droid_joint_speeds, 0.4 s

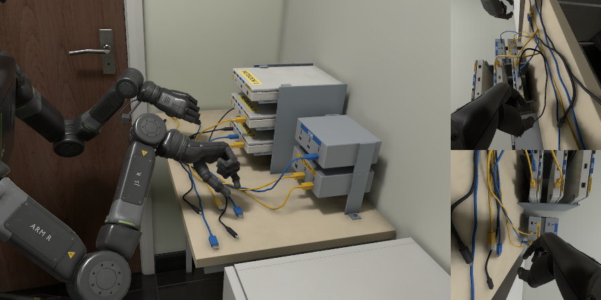R joints 52 18 -41 118 -9 -96 -11, 579 -157 83, 47 -62 -62, 84 54 10, 9, tips 15 29 124, 16 63 125, 6 43 75, -10 40 66, -21 39 59. L joints 34 27 -8 123 28 -73 -49, 580 240 77, 71 34 -61, -50 86 -10, 7, tips 15 -31 124, 15 -62 125, 6 -43 74, -10 -40 66, -21 -39 59. Torso joints 164. Base. Camera 330 -893 576, 27 85 -46, 96 -28 4

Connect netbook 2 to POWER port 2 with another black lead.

[-0.21, 0.11, 0.01, -0.04, -0.32, -0.07, 0.26, 0.90, 0.000, 0.000, 0.000, 0.000, 0.000, 0.000, 0.000, 0.000, 0.000, 0.000, 0.000, 0.000, 0.000, 0.000, 0.000, -0.29, 0.02, 0.12, -0.01, -0.07, 0.23, -0.04, 0.92, 0.000, 0.000, 0.000, 0.000, 0.000, 0.000, 0.000, 0.000, 0.000, 0.000, 0.000, 0.000, 0.000, 0.000, 0.000, -0.001, 0.000, 0.000, 0.000]
